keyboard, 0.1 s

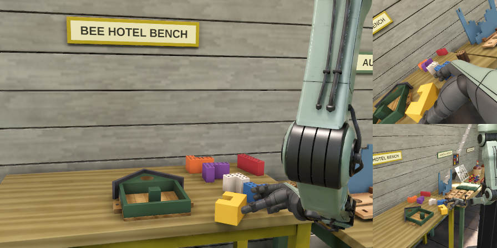R 196 400 1004, -87 34 36, 38 0 92, 115, tips 19 -11 148, 31 123 150, 8 123 150, -14 48 80. Base. Camera 460, 0 18 98, 100 -2 0

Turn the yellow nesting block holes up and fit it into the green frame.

> a7 f6 w3
